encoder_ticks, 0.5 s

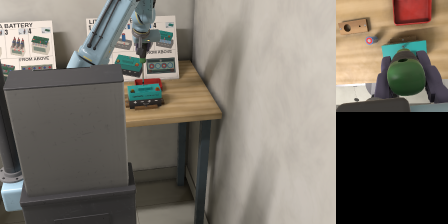R joints 78 30 54 119 -27 24 -26, 479 -243 241, 45 5 -89, 8 -100 -2, 31. Torso joints 559. Camera -1031 -73 835, 85 -16 -50, -18 -98 1
2937,2393,2659,3403,1746,2325,1750,31,559

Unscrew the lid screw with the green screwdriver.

3035,2596,2847,3267,1597,2708,1141,18,558
